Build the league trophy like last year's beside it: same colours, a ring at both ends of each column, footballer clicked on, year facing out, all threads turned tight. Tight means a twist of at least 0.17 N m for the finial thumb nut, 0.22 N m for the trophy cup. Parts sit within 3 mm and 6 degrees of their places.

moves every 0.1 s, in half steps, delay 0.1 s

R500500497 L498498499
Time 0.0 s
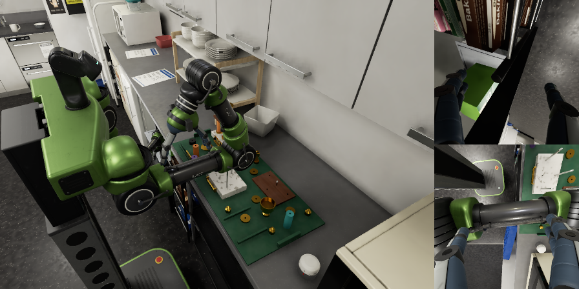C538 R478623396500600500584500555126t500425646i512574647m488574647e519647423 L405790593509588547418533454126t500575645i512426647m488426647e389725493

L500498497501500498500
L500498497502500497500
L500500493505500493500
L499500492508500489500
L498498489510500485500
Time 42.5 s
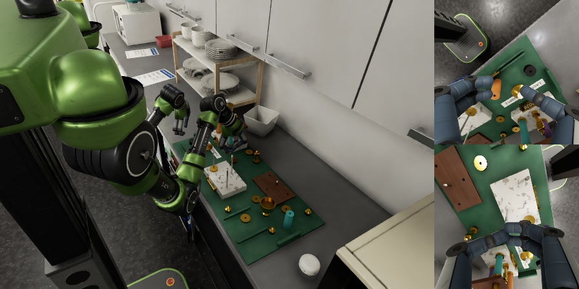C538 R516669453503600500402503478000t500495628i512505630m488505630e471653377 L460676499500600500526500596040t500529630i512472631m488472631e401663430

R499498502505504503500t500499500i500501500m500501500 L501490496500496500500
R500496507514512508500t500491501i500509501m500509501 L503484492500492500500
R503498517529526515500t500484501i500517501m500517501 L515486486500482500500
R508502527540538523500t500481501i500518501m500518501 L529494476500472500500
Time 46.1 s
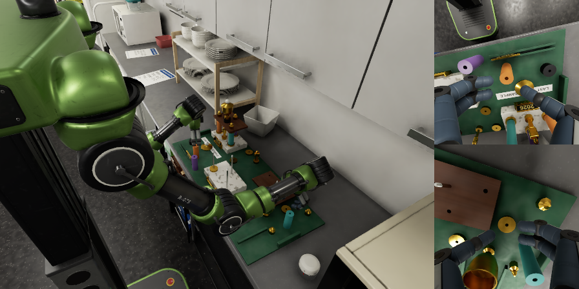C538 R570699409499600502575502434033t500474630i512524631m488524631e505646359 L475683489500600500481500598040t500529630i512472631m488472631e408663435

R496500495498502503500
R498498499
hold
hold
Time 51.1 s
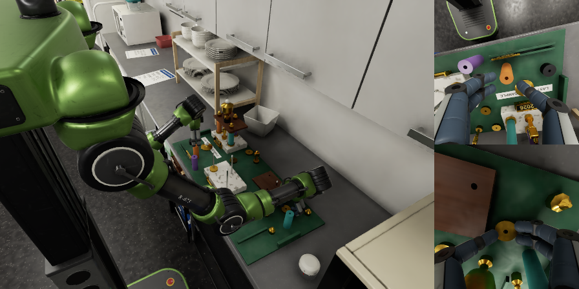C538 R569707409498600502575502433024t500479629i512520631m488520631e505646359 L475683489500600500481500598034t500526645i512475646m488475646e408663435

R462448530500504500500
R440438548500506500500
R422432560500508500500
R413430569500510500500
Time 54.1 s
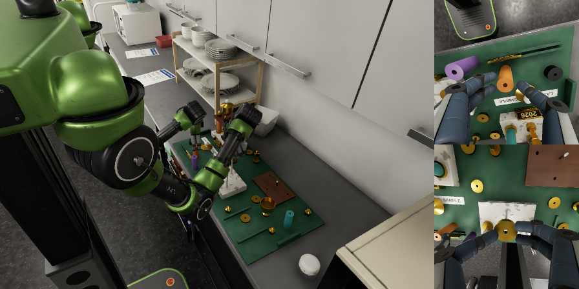C538 R517674452499600502558503419024t500479629i512520631m488520631e482652372 L475695489500600500482500598034t500526645i512475646m488475646e405664433

R498548499501500498500 L498548496
R500564497 L498526496
R500576497
R500580497
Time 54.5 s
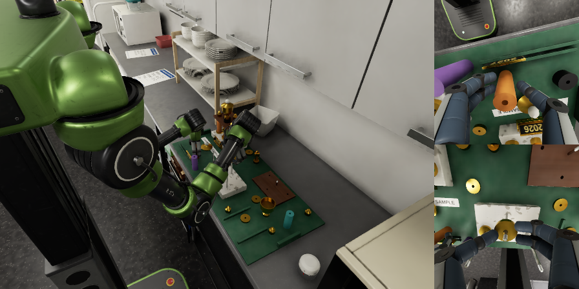C538 R517683453499600502558502419024t500479629i512520631m488520631e480654370 L475700489500600500482500598034t500526645i512475646m488475646e403664433

R500574497
R500558497
R498542496
hold
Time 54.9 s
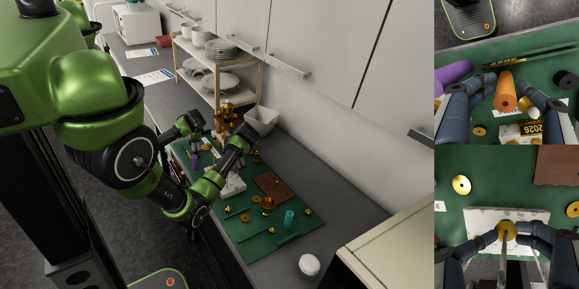C538 R517694452499600502558502419024t500479629i512520630m488520630e478655367 L475700489500600500482500598034t500526645i512475646m488475646e403664432

hold
R498502499
hold
hold
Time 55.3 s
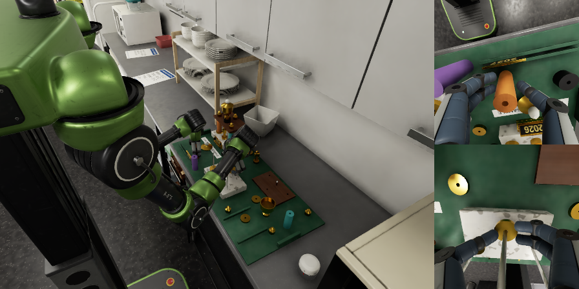C538 R517695452499600503558502419024t500479629i512520630m488520631e478655367 L475700489500600500482500598034t500526645i512475646m488475646e403664432

hold
Rt500503498i500498499m500498499 Lt500495500i500504500m500504500
Rt500500501i500499500m500499500
Rt500498500i500502500m500502500 Li500504500m500504500
R500498497t500497500i500503500m500503500 Lt500495500i500504500m500504500
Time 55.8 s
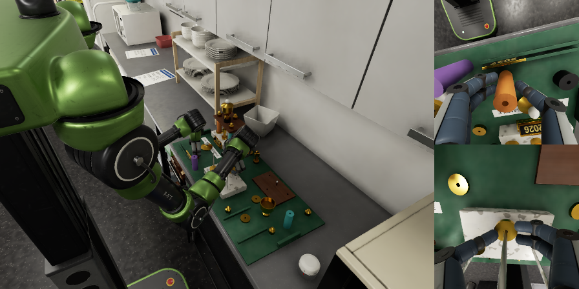C538 R517695453499600503558502419025t500478630i512520631m488521631e478655367 L475700489500600500482500598025t500521645i512478646m488479646e403664432

Rt500496500i500505500m500504500 Lt500495500i500504500m500504500
Rt500497500 Li500504500m500504500
Lt500501500i500504500m500500501
Lt500498500i500501500m500501500
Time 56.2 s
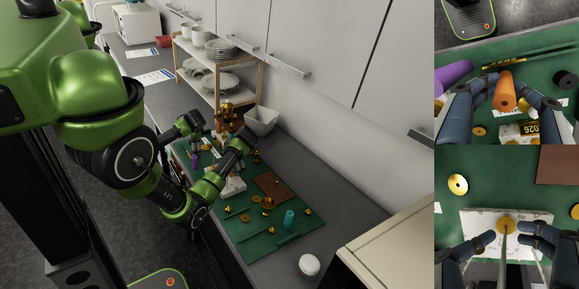C538 R517695452499600503558502419032t500475630i512524631m488524631e478655367 L475700489500600500482500598020t500519646i512481647m488481647e403664433

Lt500494498i500503499m500504499
Lt500490497i500504499m500506498
R501494498500502500500 L498494499t500493497m500505498
R503484500500504500500 L498482499t500493497i500505498m500506498
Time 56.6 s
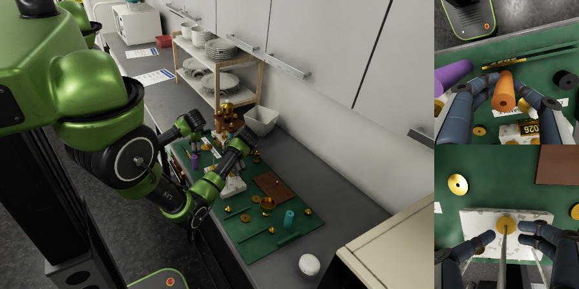C538 R517695452499600503558502419033t500475630i512525631m488524631e478655367 L475700489500600500482500598018t500517645i512481647m488481647e403664433

R520478499500516500500 L506464492500504500500t500494498
R543478498500532500500 L515442479500514500500i500506498
R571484486500552500500 L525422464500526500500
R588492469500568500500 L534410451500534500500
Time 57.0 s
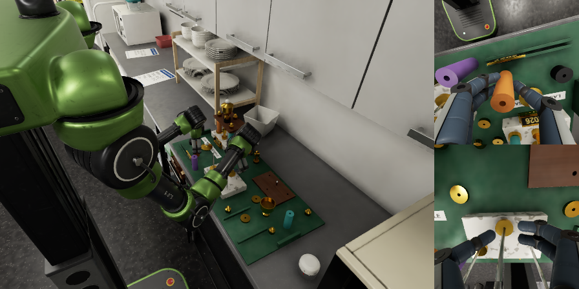C538 R523692453500600502545502411033t500475630i512525631m488524631e480654368 L477692487500600500488500599018t500517645i512481646m488481647e405664433

R592502445502580501500 L541404441500540500500
R586508426502584501500 L543406435500544500500
R573514412501584498500 L543408435500546500500
R559516402501584498500 L542414437500546500500t500492497i500507498m500507498
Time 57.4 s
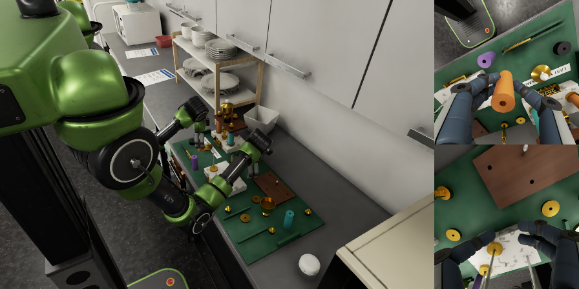C538 R539693440500600503494503400033t500475630i512525631m488524631e480656361 L485674476500600501516500599018t500517645i512482646m488481647e411663435

R539520398501582498500 L542418439498544499500
R517522399500580500500 L543424438498544499500
R497522413500568500500 L542434439498544499500
R486520436498552499500 L541446441500544500500
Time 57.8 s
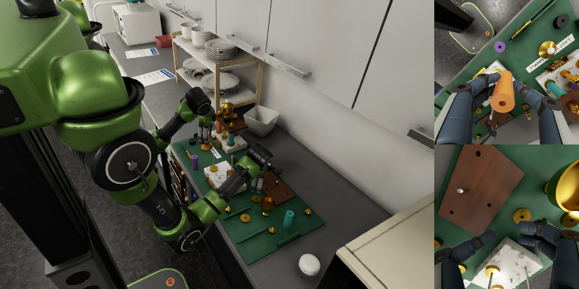C538 R543697426501600503456503410033t500475630i512525631m488524631e473661351 L491663467500600500537500593018t500516645i512482646m488481647e419662436

R485516463500532497500 L533466450500536500500
L524490463500526500500
L512508479
R496500499 L504510491498508499500
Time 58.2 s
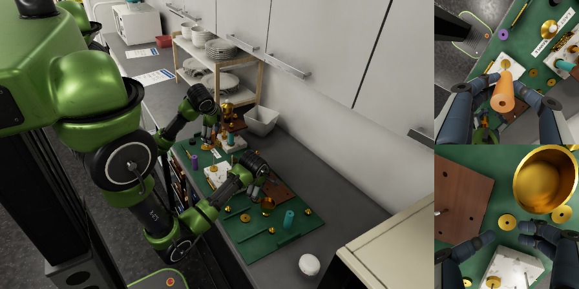C538 R541699421502600503443504418033t500475630i512525631m488524631e468662347 L496660460500600501553500585018t500516645i512482646m488481647e423662436

hold
L498500499
hold
hold
hold
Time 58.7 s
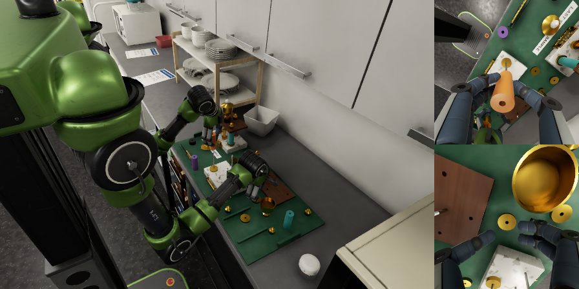C538 R541699421502600503444503417033t500475630i512525631m488524631e468662347 L497661460500600500554500584018t500516645i512482646m488481647e422662436

hold
R497500500
L497500500
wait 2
L498498499
hold
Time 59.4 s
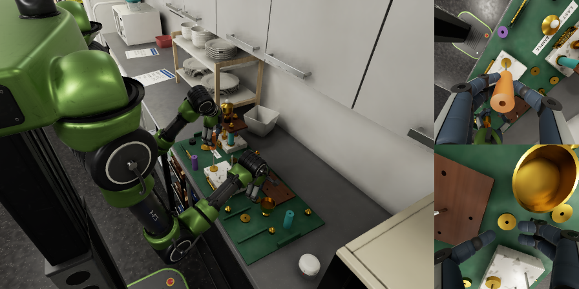C538 R541699422502600503444503417033t500475630i512525631m488524631e468662347 L497661460500600500554500584018t500516645i512482646m488481647e422662436

hold
R497524498499500502500 L500512500498500503500
R497546498 L502524501494500505500
R497554498 L500530503
R498542499 L499530502
L497540500
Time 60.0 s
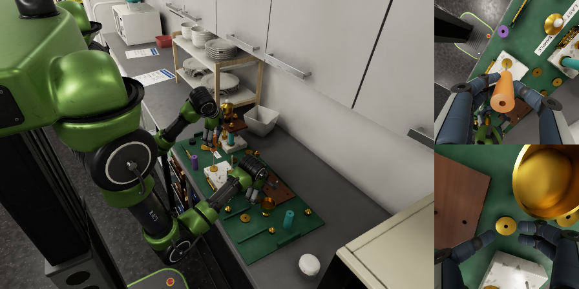C538 R541706421501600502444502417033t500475630i512525631m488524631e468662347 L497665460498600497554503584018t500516645i512482646m488481647e421662436

R497508500 L497556498
L497574498
L497586498
L498590499
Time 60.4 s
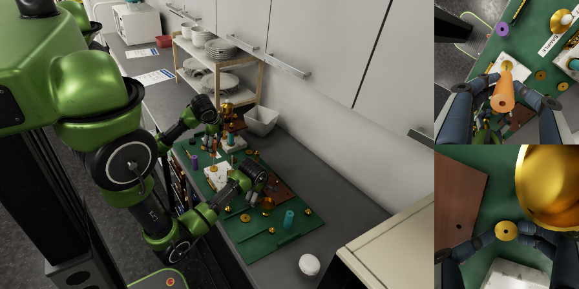C538 R541708422501600502444502417033t500475630i512525631m488524631e468662347 L497674460498600497554504584018t500516645i512482646m488481647e415663435

L497586500t500493498i500508497
L497568500t500492498m500508498
L498546499i500509497m500508497
L498524499t500493498i500507498m500507498
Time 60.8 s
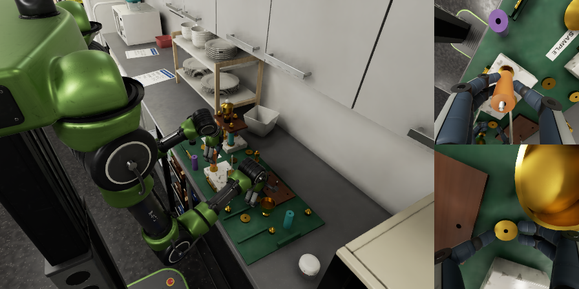C538 R541708422501600502444502417033t500475630i512525631m488524631e468662347 L497688461498600497554504584018t500517645i512482646m488482647e409663434

L498510499t500494498i500506498m500506498
hold
L498500499
hold
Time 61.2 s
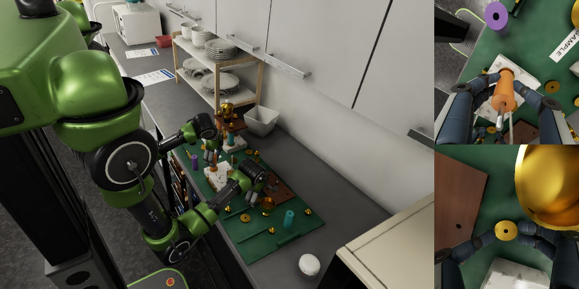C538 R541708422501600502444502417033t500475630i512525631m488524631e468662347 L497690460498600497554504584018t500517645i512482646m488482647e408663434

hold
Rt500505500i500495500m500495500 Lt500497499i500503499m500503499
R498500499 Lt500499500i500501500m500501500
Rt500505500i500495500m500495500 Lt500502500i500498500m500498500
Rt500505500i500495500m500495500 Lt500503500i500497500m500497500
Rt500501500i500498500m500499500 Lt500504500i500496500m500496500
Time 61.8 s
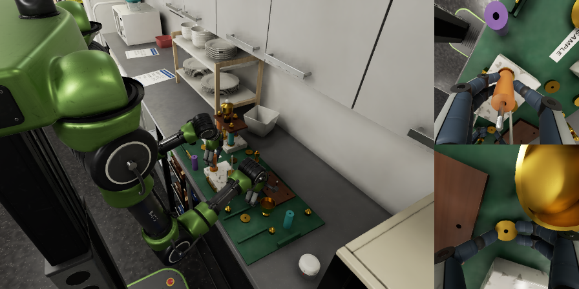C538 R541708422501600502444502417024t500479630i512520631m488520631e468662347 L497690460498600497554504584021t500518646i512480646m488480647e408663434

Rt500503498i500498499m500498499 Lt500509500i500492500m500492500
Rt500505497i500497498m500497498 Lt500509500
Rt500507496i500496497m500495497
hold
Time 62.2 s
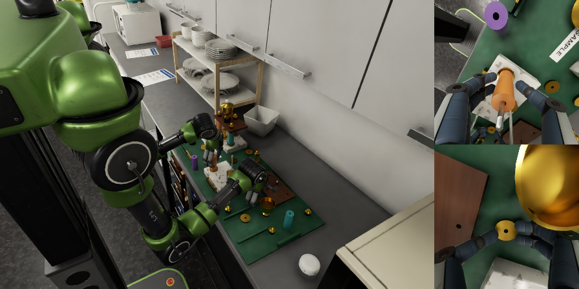C538 R541708422501600502444502417024t500479630i512520631m488520631e468662347 L497690460498600497554504584038t500528646i512473646m488472647e409663434

Rt500506497
Ri500495498m500495498
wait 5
R498492499 L498492499
R498482499 L498482499
R493466500500494500500 L498458499
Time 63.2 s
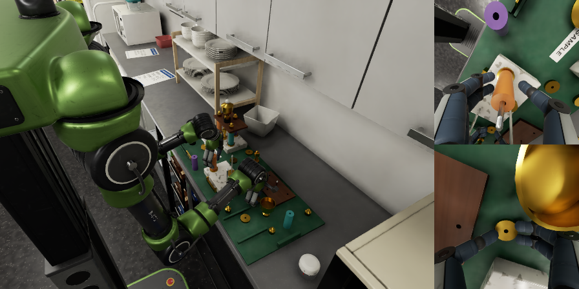C538 R541707422501600502444502417024t500479630i512520630m488520631e468662347 L497689460498600497554504584040t500529645i512472646m488472647e409663434

R485446504500484500500 L498432499
R469428510500474500500 L480420511500494500500
R455412515500466500500 L448432529502484501500
R440402519500462500500 L412452549502474501500
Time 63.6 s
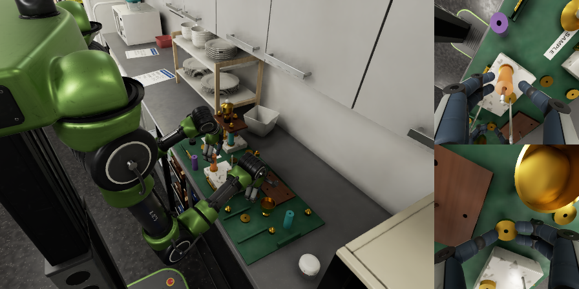C538 R538699423501600502452502413024t500479630i512520630m488520631e468662347 L496680461498600497553503585040t500529645i512472646m488472647e412663434

R434398522500462500500 L390472560502468501500
R428398523499462502500 L381482566501464498500
R428400523499462502500 L380490567501464498500
R428404523499460502500 L381492569502462501500
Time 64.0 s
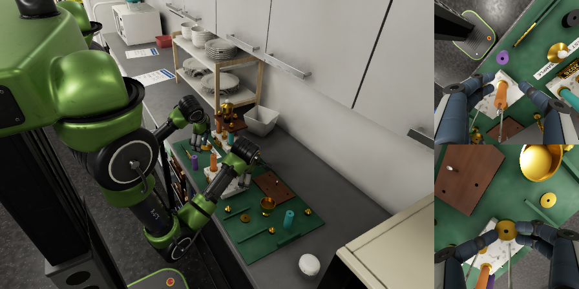C538 R527682426501600502472502404024t500479630i512520630m488520631e469661350 L479675471499600497536503593040t500529645i512472646m488472647e402663432

R430410524502458501500 L381494569502462501500
R434426522500458503500 L381496569503462502500
R440450519500460503500 L380498567502464501500
R454480514499466502500 L380498567503464502500
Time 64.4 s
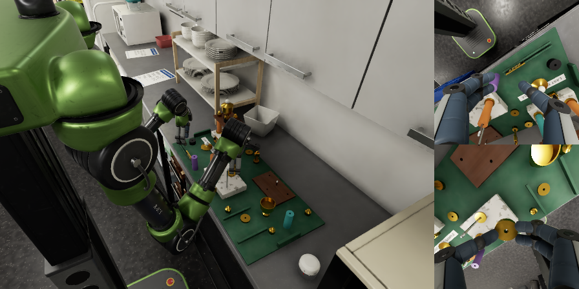C538 R516668431500600503495503400024t500479630i512520630m488520631e471660355 L459674483500600497515503599040t500529645i512472646m488472647e394663426

R471506507500476500500 L379498569504464501500
R486518502 L380498567504464501500
L380500570504464501500
L381502569502464501500
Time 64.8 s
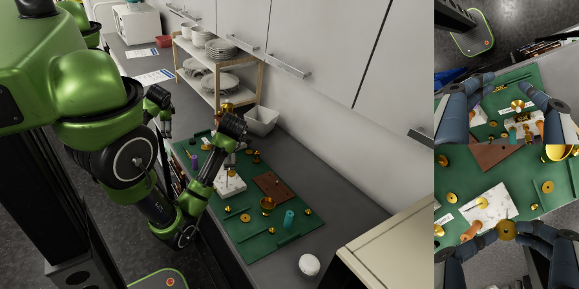C538 R511668432500600502509502400024t500479630i512520630m488520631e470660355 L439673495501600499495501600040t500529645i512472646m488472647e394662419

L380504570503462502500
L381504569503464502500
L384506568503464502500
L399508557502470501500
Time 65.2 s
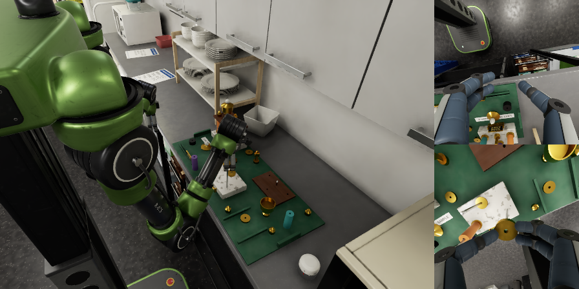C538 R511669432499600502509502400024t500479630i512520630m488520631e470660355 L417674508501600500472501596040t500529645i512472646m488472647e400663420

L424510542502476501500
L453508526
L476506513
L491502503500498503500
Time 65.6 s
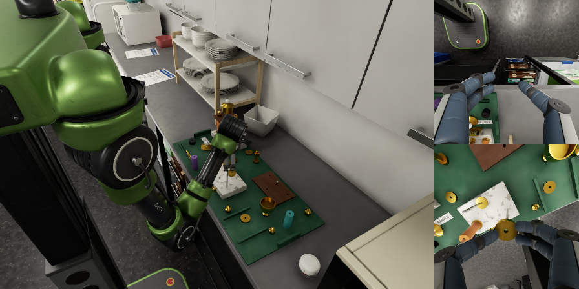C538 R511669432500600502509502400024t500479630i512520630m488520631e470660355 L407676514501600500462500592040t500529645i512472646m488472647e403663423

hold
hold
hold
hold
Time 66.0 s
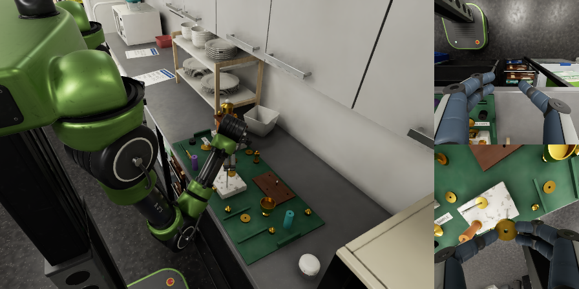C538 R511669432499600502509502400024t500479630i512520630m488520631e470660355 L407676514500600500461500592040t500529645i512472646m488472647e403663423

R497512498
R498526496
R498532496
R498530496
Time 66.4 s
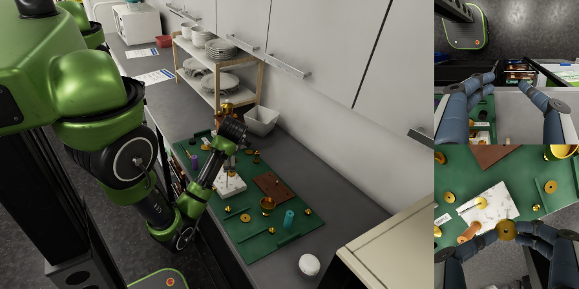C538 R511673432499600502509502400024t500479630i512520630m488520631e469661353 L407676514500600500461500592040t500529645i512472646m488472647e403663423

R500536497
R500548497
R500566497
R497576498
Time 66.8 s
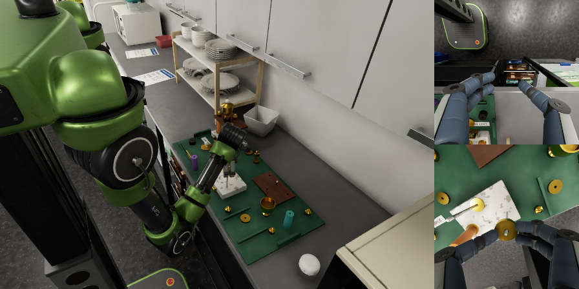C538 R511681432499600502509502400024t500479630i512520630m488520631e467662350 L407676514500600500461500592040t500529645i512472646m488472647e403663423

R498580496
R498576496
R500560497
R498542499
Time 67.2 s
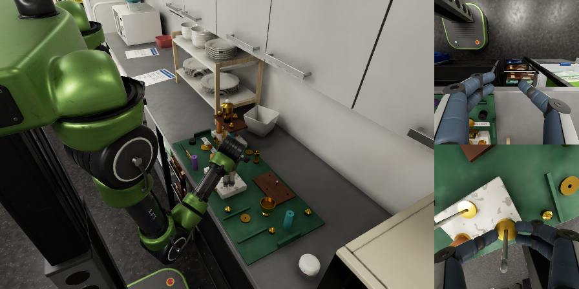C538 R511692432499600502509502400024t500479630i512520630m488520631e464662347 L407676514500600500461500592040t500529645i512472646m488472647e403663423

R498522499
hold
hold
hold
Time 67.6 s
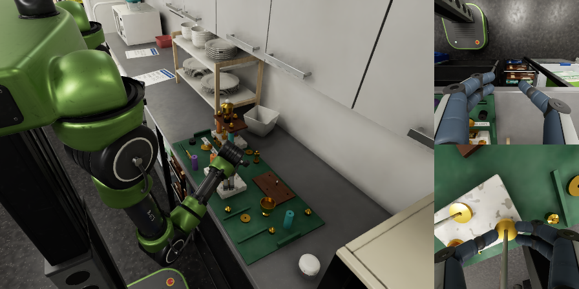C538 R511695432499600502509502400024t500479630i512520630m488520631e463663346 L407676514500600500461500592040t500529645i512472646m488472647e403663423

Rt500505498i500497499m500496499
R500498497t500502499i500499499m500499499
Rt500499500i500501500m500501500
Rt500497500i500502500m500502500
Rt500496500i500504500m500504500
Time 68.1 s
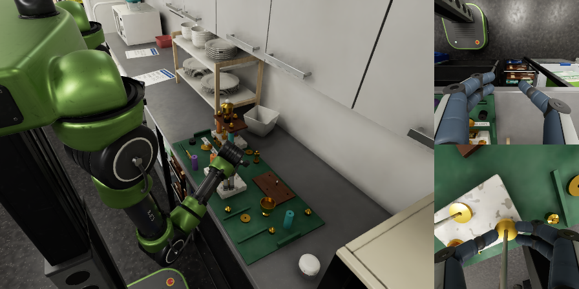C538 R511695432500600502509502400025t500479630i512521630m488520631e463663346 L407676514500600500461500592040t500529645i512472646m488472647e403663423

Rt500496500
hold
hold
R498496499
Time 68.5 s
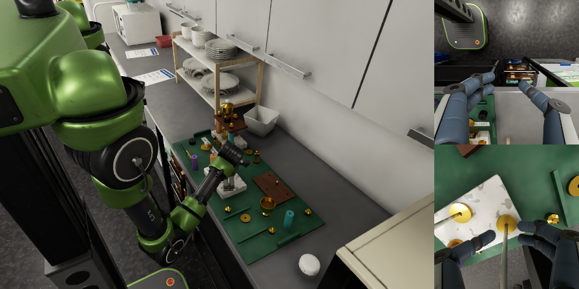C538 R511695432500600502509502400033t500475630i512524630m488524631e463663346 L407676514500600500461500592040t500529645i512472646m488472647e403663423

R498488499
R500474497
R500448497502498501500
R498422499
